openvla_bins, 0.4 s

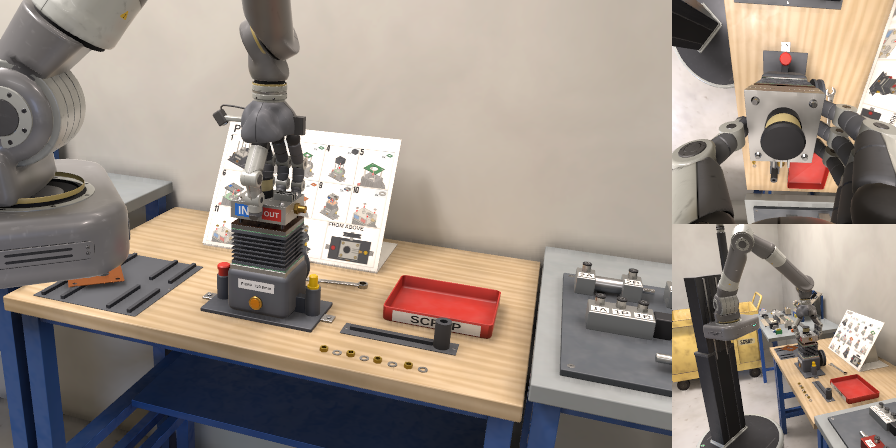R -120 -47 1209, -4 94 33, 31 -30 90, 83, tips 0 -56 176, 30 51 178, 0 51 178, -30 51 178. Base. Camera 1354, 4 -94 -33

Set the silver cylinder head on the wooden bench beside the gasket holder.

122 87 119 128 128 128 115 128 128 128 128 128 128 128 128 128 128 128 128 128 128 128
